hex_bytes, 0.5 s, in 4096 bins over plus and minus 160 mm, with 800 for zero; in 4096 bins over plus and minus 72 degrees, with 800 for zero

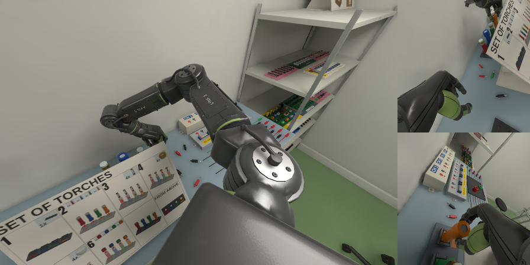R -191 496 437, 2 100 1, 94 -2 33, 30, tips 15 23 124, 24 70 125, 6 67 125, -10 41 63, -21 40 57. L -557 390 24, 0 100 0, -2 0 -100, 13, tips 15 -27 124, 15 -66 125, 7 -44 74, -10 -40 66, -21 -39 60. Base. Head -59 44. Camera 622, 0 70 72, 100 0 0

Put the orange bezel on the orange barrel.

7FF8047FC8017F97C6A9B7E47808128068598128008338088018007FD7FC8037F6800800800800800800DEB800800800800800800800800800800800800800800800800800800800800
